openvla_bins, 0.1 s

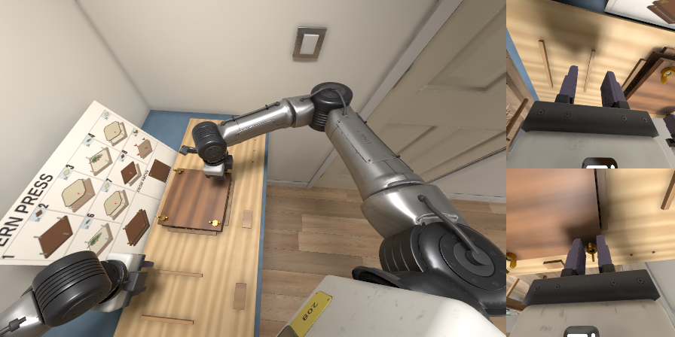R -111 14 576, 0 48 88, 8 -87 48, 21. L -278 265 416, 0 48 88, 8 -88 48, 40. Base. Camera 605, 0 -48 -88

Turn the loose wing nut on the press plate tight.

128 128 128 128 128 128 120 128 128 128 128 128 128 109 128 128 128
